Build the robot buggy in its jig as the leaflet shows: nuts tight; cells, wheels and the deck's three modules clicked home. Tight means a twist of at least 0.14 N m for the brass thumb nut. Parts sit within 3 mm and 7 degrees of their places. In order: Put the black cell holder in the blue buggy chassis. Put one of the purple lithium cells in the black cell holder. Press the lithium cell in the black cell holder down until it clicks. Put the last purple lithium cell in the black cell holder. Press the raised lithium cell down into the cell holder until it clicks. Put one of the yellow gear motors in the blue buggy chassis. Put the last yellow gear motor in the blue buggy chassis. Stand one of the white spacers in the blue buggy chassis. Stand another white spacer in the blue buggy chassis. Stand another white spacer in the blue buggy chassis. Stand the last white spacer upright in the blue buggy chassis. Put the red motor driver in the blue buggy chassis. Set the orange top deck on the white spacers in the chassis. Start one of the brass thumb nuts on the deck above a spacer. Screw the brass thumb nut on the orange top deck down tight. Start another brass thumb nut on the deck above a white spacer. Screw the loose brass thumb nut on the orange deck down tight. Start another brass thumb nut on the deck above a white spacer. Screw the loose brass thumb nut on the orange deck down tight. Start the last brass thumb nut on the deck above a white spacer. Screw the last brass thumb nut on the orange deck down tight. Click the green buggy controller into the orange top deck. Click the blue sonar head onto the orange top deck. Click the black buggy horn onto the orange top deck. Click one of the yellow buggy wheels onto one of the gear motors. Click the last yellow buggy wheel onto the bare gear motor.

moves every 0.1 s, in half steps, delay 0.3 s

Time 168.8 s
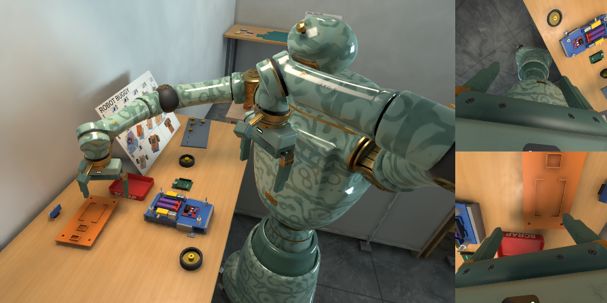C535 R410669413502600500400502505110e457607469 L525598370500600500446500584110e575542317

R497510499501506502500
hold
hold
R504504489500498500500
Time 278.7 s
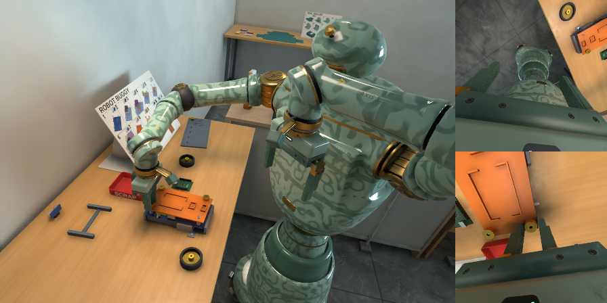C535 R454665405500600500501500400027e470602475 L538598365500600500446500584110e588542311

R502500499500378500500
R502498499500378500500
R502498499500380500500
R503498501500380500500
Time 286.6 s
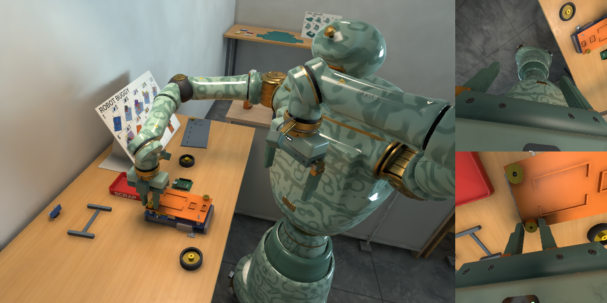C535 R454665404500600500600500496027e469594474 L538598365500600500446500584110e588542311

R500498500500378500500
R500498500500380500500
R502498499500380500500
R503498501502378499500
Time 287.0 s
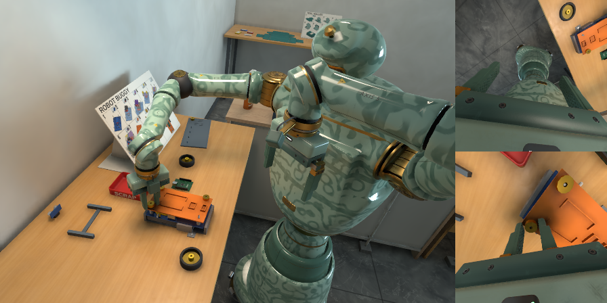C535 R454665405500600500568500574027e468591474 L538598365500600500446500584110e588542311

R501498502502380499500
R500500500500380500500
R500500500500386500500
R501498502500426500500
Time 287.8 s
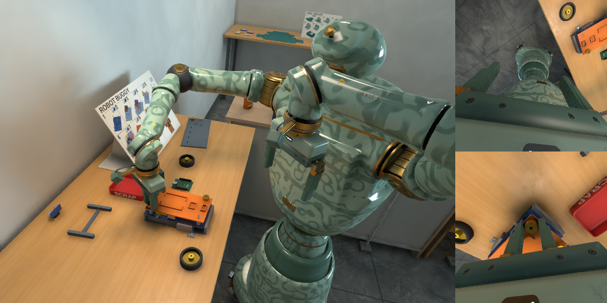C535 R454665405500600500430500571027e468586472 L538598365500600500446500584110e588542311

R500498500500550500486
R500498500500598500500
R500500500500620500500
R500500500500620500500
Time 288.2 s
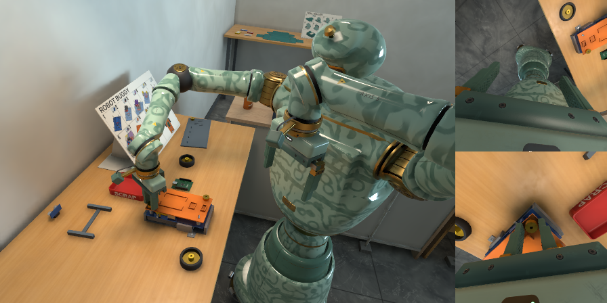C535 R454665405500600500431500573027e468586472 L538598365500600500446500584110e588542311

R500500500500620500500
R500500500500620500500
R501500502500620500490
R501500502500622500500
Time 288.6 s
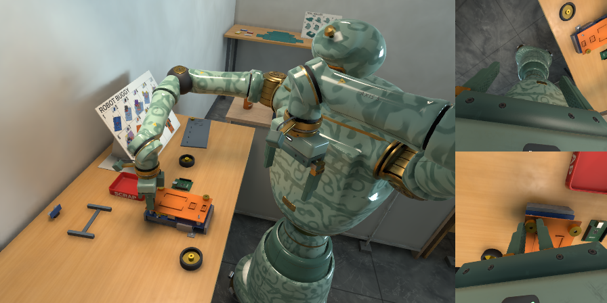C535 R454665405500600500520500598021e468589473 L538598365500600500446500584110e588542311

R501500502500622500500
R500500500500622500500
R500500500500620500500
R500500500500620500500
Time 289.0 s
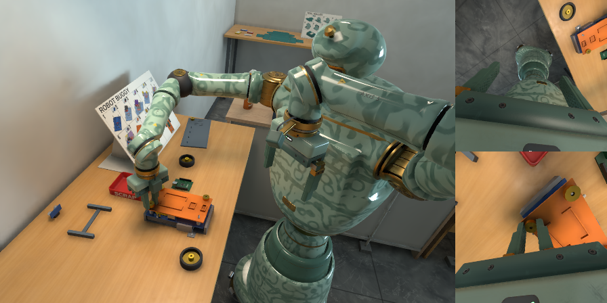C535 R454665405500600500583500556020e468592474 L538598365500600500446500584110e588542311

R500500500500620500500
R500500500500618500500
R500500500500620500500
R500500500500622500500
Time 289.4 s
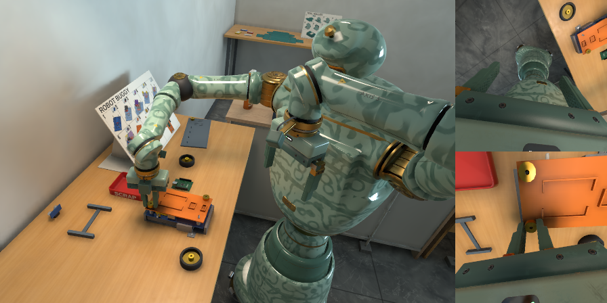C535 R454665405500600500596500473020e469596474 L538598365500600500446500584110e588542311

R500500500500622500500e504528505
R500500500500620500500
R501500502500620500500
R501500502500622500500
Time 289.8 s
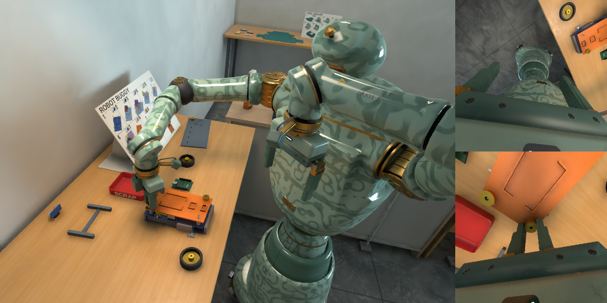C535 R454665405500600500541500409020e469601475 L538598365500600500446500584110e588542311

R500500500500620500500
R500500500500620500500
R500500500500620500500
R500500500500620500500
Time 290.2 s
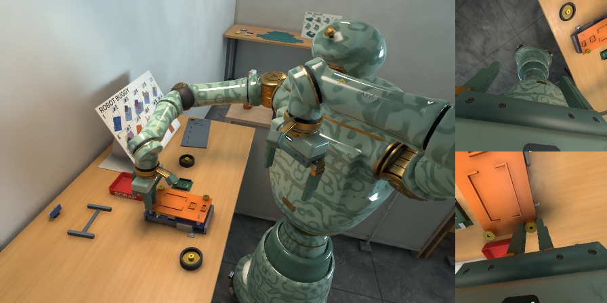C535 R454665405500600500457500410020e470606476 L538598365500600500446500584110e588542311

R500498500500620500500
R500498500501620502500
R500498500501620502500
R500500500498614501500
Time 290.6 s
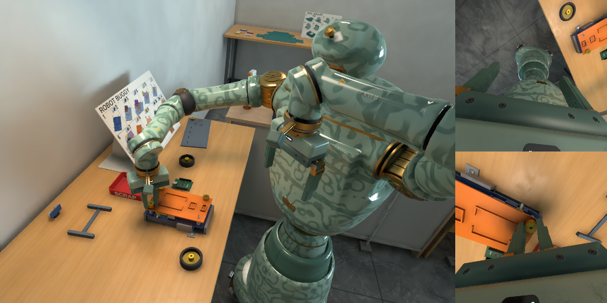C535 R454665405500600500403500475020e471611475 L538598365500600500446500584110e588542311

R500500500498572501500
R500500500501528502500
hold
hold
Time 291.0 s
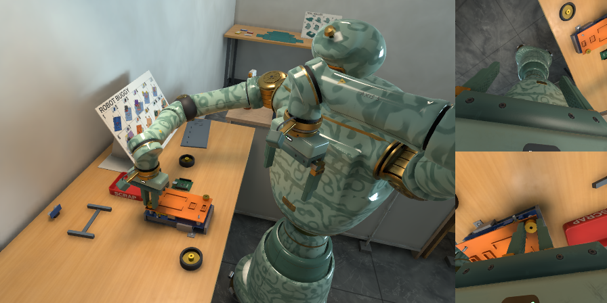C535 R454665404500600500415500553020e473615475 L538598365500600500446500584110e588542311

R501498502500450500510
R501498502500402500507
R500498500501382502500
R500500500501380502500
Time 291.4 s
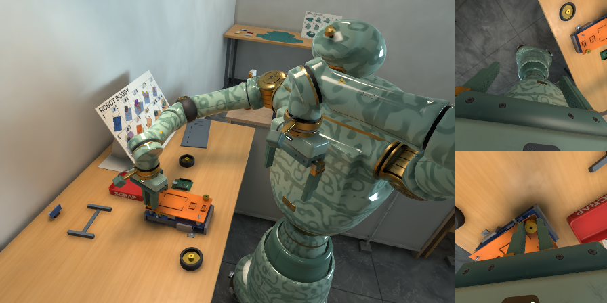C535 R454665404500600500416500555022e473615475 L538598365500600500446500584110e588542311

R500500500500380500500
R501498502500380500500
R501498502500378500500
R500498500500378500500
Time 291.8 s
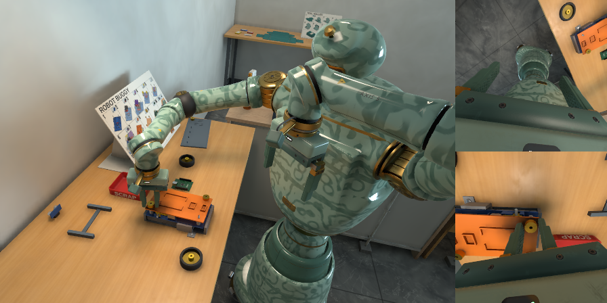C535 R454666405500600500403500474027e471609476 L538598365500600500446500584110e588542311

R500498500500380500500
R500498500500380500500
R502500499500380500500
R500500500500380500500
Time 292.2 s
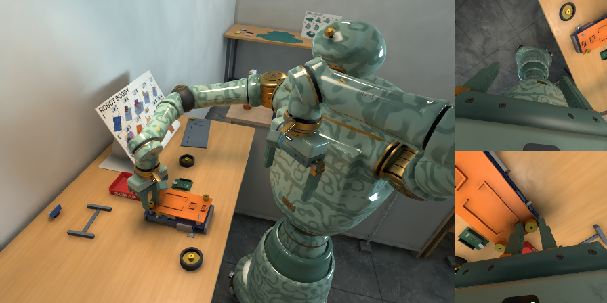C535 R454665405500600500458500409027e470604476 L538598365500600500446500584110e588542311

R500498500500380500500
R501498502500380500500
R503498501500378500500
R502498499500380500500
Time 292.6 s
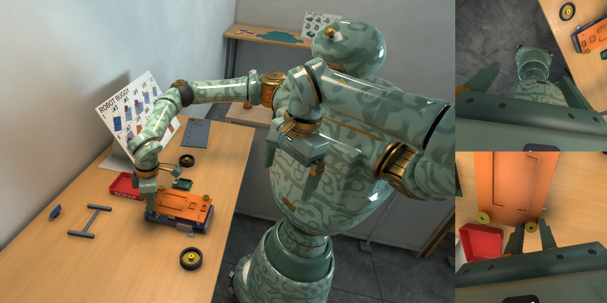C535 R454666405500600500542500409027e469599475 L538598365500600500446500584110e588542311

R502500499500380500500
R500500500500380500500
R500498500500378500500
R502498499500378500500
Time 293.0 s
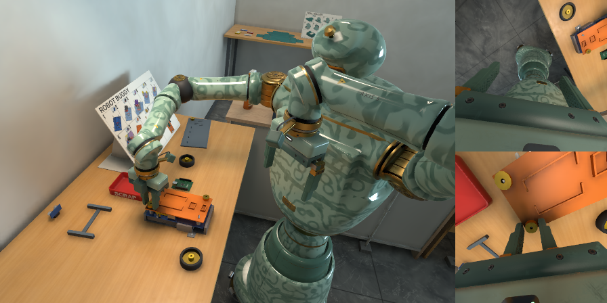C535 R454665405500600500599500485027e469595474 L538598365500600500446500584110e588542311

R502498499500380500500
R501500502500380500500
R501498502500378500500
R503498501500380500500
